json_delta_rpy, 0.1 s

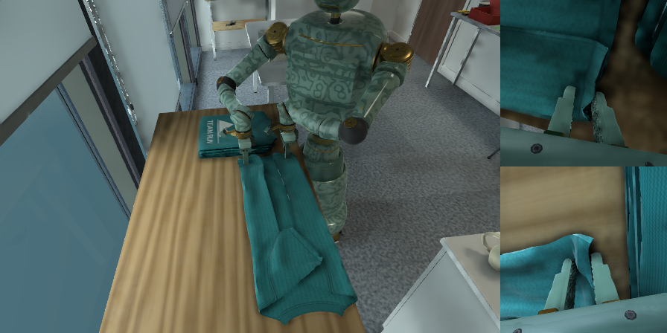R 456 -152 815, 10 10 -99, -71 -69 -14, 19. L 319 -30 815, 10 10 -99, -72 -68 -14, 21. Base. Camera 1151 442 1617, -57 -47 -68, -60 80 -4

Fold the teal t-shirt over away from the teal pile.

{"right": {"grip": 0.14}, "left": {"position": {"x": 0.4, "y": 1.0, "z": 0.0}, "grip": 0.15}}
